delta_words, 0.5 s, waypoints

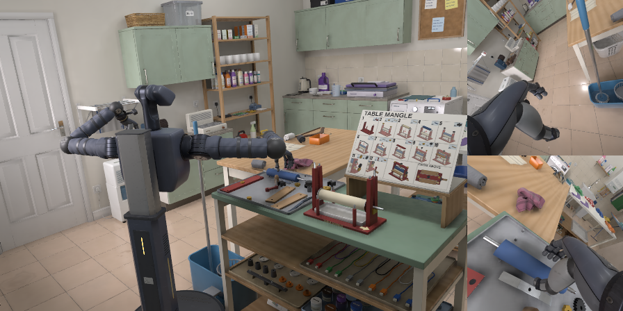R 216 631 1993, 0 100 0, 74 0 68, 51, tips 15 14 124, 21 80 125, 4 80 125, -12 81 122, -27 82 109. L -618 431 2155, -1 100 0, -30 0 -95, 75, tips 15 -2 125, 24 -92 125, 6 -92 126, -10 -40 66, -21 -40 59. Base. Camera 701, -2 26 97, 100 8 0

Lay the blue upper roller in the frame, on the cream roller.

R down 40 away 3 tipaway 0 open 1t500499500i500500500m500500500r500500500l500500500 L near 1 open 1t500500500i500500500m500500500r500500500l500500499
